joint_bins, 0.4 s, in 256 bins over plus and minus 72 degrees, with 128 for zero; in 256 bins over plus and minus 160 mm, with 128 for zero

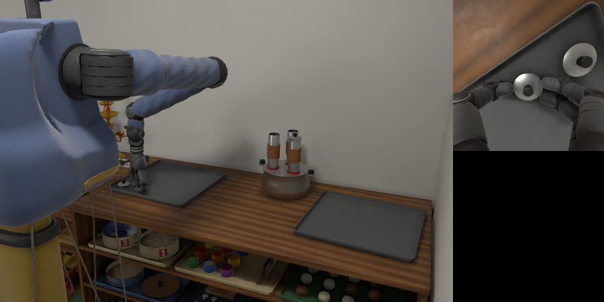R joints 85 5 -117 97 -63 -9 129, 622 132 15, 1 1 -100, 61 80 1, 47, tips 0 -37 159, 15 32 160, -15 32 161. Torso joints 812. Base. Camera -838 -1066 823, 84 43 -32, 46 -89 -1

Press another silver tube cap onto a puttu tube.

128 128 128 128 128 128 128 50 128 133 127 128 124 126 128 123 126 128 128 128 128
